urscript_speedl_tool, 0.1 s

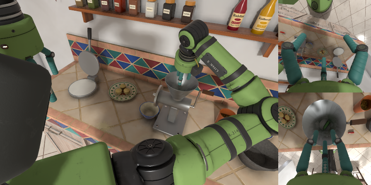R 187 376 508, 13 93 35, 99 -13 -3, 38. L -217 223 254, 0 100 0, -94 0 -34, 102. Camera 718, 1 67 74, 100 -1 0

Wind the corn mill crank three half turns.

speedl(in_tool([-0.022, 0.068, -0.010, 0.00, 0.09, 0.21]), a=5) # right
rq_move(160) # right
speedl(in_tool([0.000, 0.000, 0.000, 0.00, 0.00, 0.00]), a=5) # left
rq_move(0) # left
